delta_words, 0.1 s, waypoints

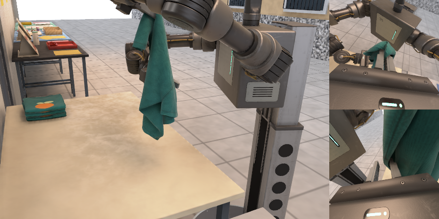R 32 305 1022, 70 26 -67, -69 0 -72, 29. L -38 56 970, 72 50 49, 56 0 -83, 5. Base. Camera 583, 0 36 93, 100 -1 0

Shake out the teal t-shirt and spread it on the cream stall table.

R near 1 tipaway 0 close 29 L right 0 tipaway 0 close 5
